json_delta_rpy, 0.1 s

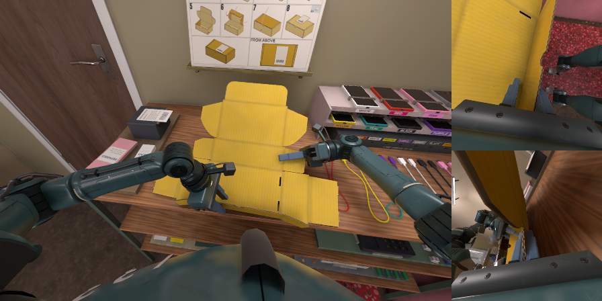R 528 -115 88, -18 97 -18, 63 -3 -77, 3. L 365 58 45, 7 -43 -90, -99 5 -10, 30. Base. Head 8 45. Camera 110 12 518, 70 10 -71, 14 -99 0

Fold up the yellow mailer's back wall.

{"right": {"position": {"x": -0.7, "y": 0.4, "z": -3.5}, "rotation": {"roll": -0.1, "pitch": -4.3, "yaw": 0.0}, "grip": 0.00}, "left": {"position": {"x": -1.6, "y": -0.2, "z": 2.8}, "rotation": {"roll": 0.1, "pitch": -1.6, "yaw": 0.0}, "grip": 0.39}}
